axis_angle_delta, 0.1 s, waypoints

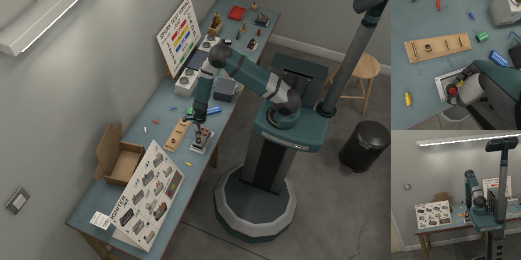R 124 -376 76, 52 31 -80, -68 -41 -60, 20, tips 14 22 124, 15 71 126, 7 45 63. Base. Camera 1058 29 1614, -52 -24 -82, -41 91 0

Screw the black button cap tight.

position: 0.0 0.0 0.2; rotation: 0.41 0.01 0.91 0.5; gripper: 2.1; thumb: 0.1 0.0 0.0; index: 0.0 0.0 0.0; middle: -0.1 -0.1 1.0
base: 0.1 0.0 0.0
